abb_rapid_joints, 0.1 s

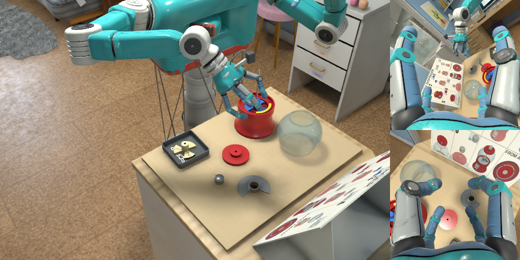R joints 93 71 -72 101 -90 51 -25, 593 -200 245, 59 41 -69, 1 -86 -50, 56, tips 0 -35 123, 34 0 123, 0 34 123, -34 0 123. L joints 57 31 12 133 -95 80 -76, 375 118 410, 35 -93 -7, -93 -36 0, 126, tips 0 73 123, 73 0 123, 0 -73 123, -73 0 123. Torso joints 377. Camera 1170 -707 863, -64 37 -68, 53 85 -4
T_ROB_R: MoveAbsJ [93.5,70.5,-72.3,100.6,-89.8,50.7,-24.8], vmax, fine, tool0;
T_ROB_R: g_MoveTo 55.5;
T_ROB_R: Set_thumb [0.0,-34.6,123.3];
T_ROB_R: Set_index [34.4,0.0,123.2];
T_ROB_R: Set_middle [0.0,34.4,123.1];
T_ROB_R: Set_ring [-34.2,0.0,123.0];
T_ROB_L: MoveAbsJ [56.9,31.0,11.8,132.6,-95.5,80.3,-76.2], vmax, fine, tool0;
T_ROB_L: g_MoveTo 126.1;
T_ROB_L: Set_thumb [0.0,72.7,123.1];
T_ROB_L: Set_index [72.8,0.0,123.1];
T_ROB_L: Set_middle [0.0,-72.8,123.1];
T_ROB_L: Set_ring [-72.8,0.0,123.1];
Set_torso [377.1];

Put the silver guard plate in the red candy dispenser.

T_ROB_R: MoveAbsJ [91.3,66.4,-73.9,92.5,-93.7,48.8,-24.4], vmax, fine, tool0;
T_ROB_R: g_MoveTo 55.6;
T_ROB_R: Set_thumb [0.0,-33.6,123.2];
T_ROB_R: Set_index [33.3,0.0,123.2];
T_ROB_R: Set_middle [0.0,34.5,123.1];
T_ROB_R: Set_ring [-34.9,0.0,123.8];
